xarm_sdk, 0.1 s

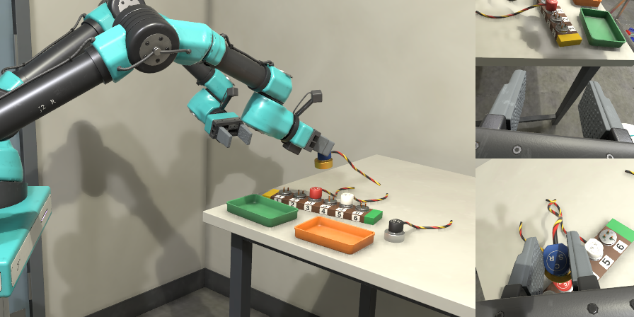R 831 136 161, 85 26 -46, 28 -96 -4, 27. L 642 414 107, 48 -82 -31, -86 -51 1, 58. Camera 486 -1563 609, 8 96 -27, 100 -7 2
right.set_servo_cartesian([830.9, 136.2, 161.5, -175.0, -62.3, 11.7])
right.set_gripper_position(246)
left.set_servo_cartesian([642.1, 414.1, 107.0, 177.7, -71.8, -57.0])
left.set_gripper_position(524)

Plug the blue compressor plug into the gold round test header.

right.set_servo_cartesian([847.4, 87.9, 167.2, -173.7, -63.6, 13.0])
right.set_gripper_position(2)
left.set_servo_cartesian([594.2, 430.3, 118.8, 178.9, -62.9, -57.1])
